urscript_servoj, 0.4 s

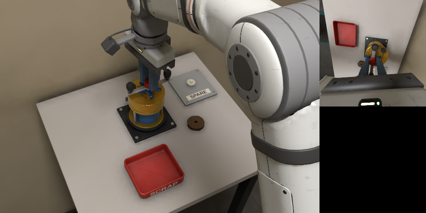R joints 3 26 92 0 62 -106, 614 -29 153, 0 -1 -100, 97 22 0, 21. Torso joints 368. Camera 92 220 763, 56 -30 -77, -44 -90 3
servoj([0.0502, 0.4622, 1.6054, -0.0075, 1.0754, -1.8442])
rq_move(207)
set_torso([0.368])

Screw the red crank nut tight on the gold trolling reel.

servoj([0.0509, 0.4595, 1.6097, -0.0055, 1.0699, -0.9274])
rq_move(255)
